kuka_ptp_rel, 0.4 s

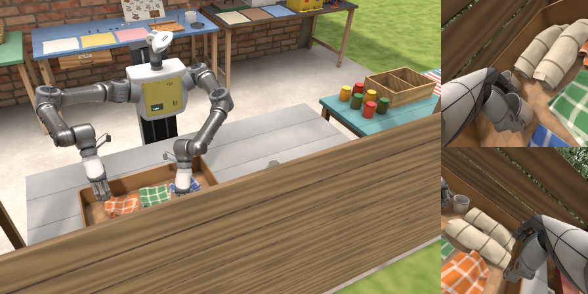R joints 99 84 -96 79 -79 52 -165, 699 -430 207, 0 0 -100, 100 0 0, 75, tips 11 5 134, 25 96 135, 7 97 136, -11 97 132. L joints 98 18 -91 50 -91 48 -148, 759 -135 71, 0 0 -100, -91 42 0, 48, tips 12 -9 134, 25 -71 136, 6 -76 135, -11 -69 132. Torso joints 566. Base. Camera 1764 -417 1188, -71 33 -62, 42 91 0

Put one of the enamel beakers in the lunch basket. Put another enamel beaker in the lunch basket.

R: PTP_REL {A1 -0.23, A2 0.32, A3 0.09, A4 0.06, A5 0.12, A6 -0.09, A7 -0.35}
R: GRIP(75.7)
L: PTP_REL {A1 -0.18, A2 -0.08, A3 -0.06, A4 -0.08, A5 -0.10, A6 -0.16, A7 0.01}
L: GRIP(33.5)
